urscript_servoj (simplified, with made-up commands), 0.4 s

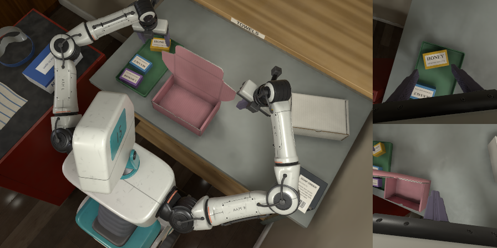R joints 128 48 -98 85 -55 94 -138, 477 -207 173, 10 34 -93, 3 -94 -34, 0. L joints 121 33 -110 72 105 -88 58, 590 249 86, 21 7 -98, 38 -92 2, 93. Torso joints 198. Base. Camera -35 -298 1204, 31 20 -93, 53 -85 0
right: servoj([2.2278, 0.8375, -1.7130, 1.4893, -0.9551, 1.6380, -2.4072])
right: rq_move(255)
left: servoj([2.1189, 0.5710, -1.9222, 1.2583, 1.8369, -1.5446, 1.0180])
left: rq_move(70)
set_torso([0.198])
set_base([0.000, 0.000, 0.0000])

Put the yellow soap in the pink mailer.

right: servoj([2.2274, 0.8399, -1.7126, 1.4906, -0.9548, 1.6374, -2.4080])
right: rq_move(246)
left: servoj([2.0661, 0.5264, -1.9407, 1.2041, 1.7805, -1.4891, 1.0417])
set_base([0.000, 0.000, -0.0003])
